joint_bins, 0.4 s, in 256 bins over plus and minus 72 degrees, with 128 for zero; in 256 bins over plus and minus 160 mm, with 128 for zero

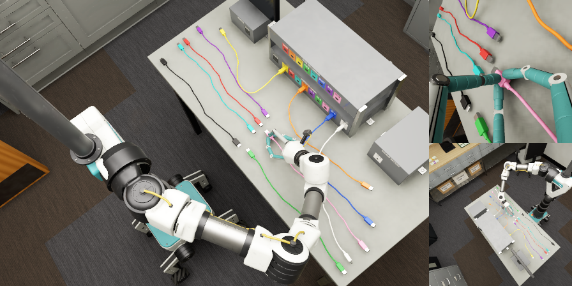R joints 81 64 -121 93 -22 42 -112, 489 -149 23, 2 80 -59, -2 -59 -80, 6, tips 0 -5 195, 11 3 197, -11 3 197. Torso joints 396. Base. Camera 144 -611 1428, 11 38 -92, 79 -60 -15

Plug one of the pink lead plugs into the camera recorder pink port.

129 129 128 129 127 128 129 10 128 128 128 128 129 128 128 129 128 128 128 128 128
